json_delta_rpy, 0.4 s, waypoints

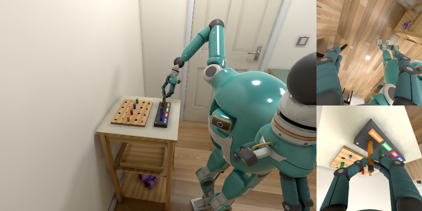R 266 -445 954, 45 19 -87, -38 92 0, 6, tips 0 -11 144, 12 11 146, -12 14 147. L 317 371 1203, 0 0 -100, 0 -100 0, 126, tips 0 75 145, 12 -74 147, -12 -74 147. Base. Camera 562 499 1525, -21 -81 -55, -97 26 -1

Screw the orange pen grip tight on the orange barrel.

{"right": {"position": {"x": 1.7, "y": 0.2, "z": 1.4}, "rotation": {"roll": 0.2, "pitch": -0.6, "yaw": -0.3}, "grip": 0.13, "thumb": {"thumb_x": 0.0, "thumb_y": -7.4, "thumb_z": 0.1}, "index": {"index_x": 0.0, "index_y": 7.4, "index_z": 0.0}, "middle": {"middle_x": 0.0, "middle_y": 6.3, "middle_z": -0.3}}, "left": {"position": {"x": 0.5, "y": 0.2, "z": -0.2}}, "base": {"forward": -0.1, "left": -0.1, "turn_left": 0.0}}
